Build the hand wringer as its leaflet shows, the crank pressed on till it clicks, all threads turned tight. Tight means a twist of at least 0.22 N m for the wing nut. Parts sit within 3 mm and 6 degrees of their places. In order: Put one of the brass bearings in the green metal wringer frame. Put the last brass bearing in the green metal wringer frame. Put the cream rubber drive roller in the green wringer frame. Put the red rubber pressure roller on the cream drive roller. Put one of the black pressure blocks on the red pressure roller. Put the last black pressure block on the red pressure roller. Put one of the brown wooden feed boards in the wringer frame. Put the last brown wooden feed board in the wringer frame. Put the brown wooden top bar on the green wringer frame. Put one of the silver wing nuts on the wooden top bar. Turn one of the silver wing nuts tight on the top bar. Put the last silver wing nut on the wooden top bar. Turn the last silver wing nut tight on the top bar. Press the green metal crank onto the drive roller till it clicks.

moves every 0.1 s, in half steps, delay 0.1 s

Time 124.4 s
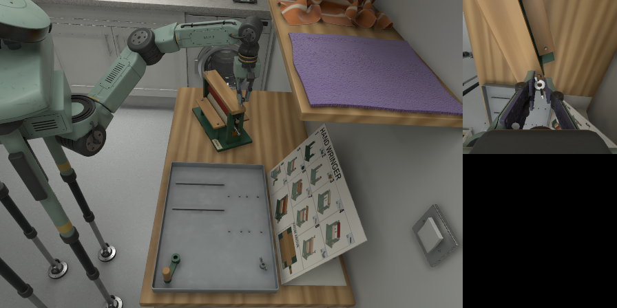C545 R523664485499600500599501513016e437628497

R497506500
R497508500
R500510500
R500510500
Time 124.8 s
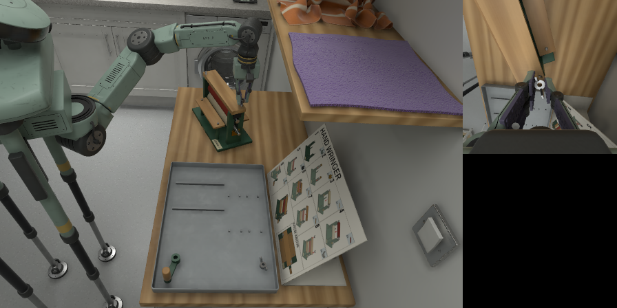C545 R522665485500600500599500513016e437628497

R500510500
R500510500
R500510500499500499500e494498503
R500508500
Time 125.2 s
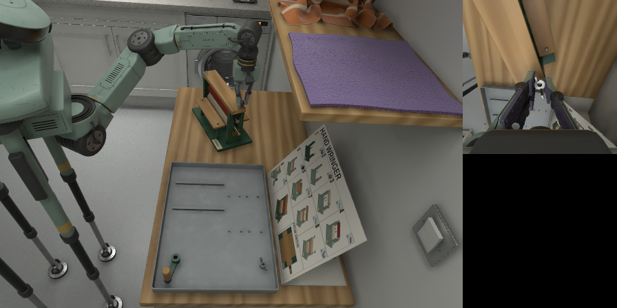C545 R522667485499600500599501513016e436629498

R500504500
hold
hold
R500502500500530500500
R500502500500562500500
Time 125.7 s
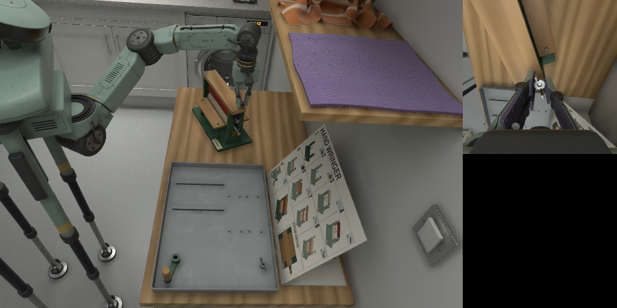C545 R522668485500600500599500510016e436630499

R500502500500590500500e505516506
R500502500500608500500
R500502500500614500500e507522507
R500502500500616500500
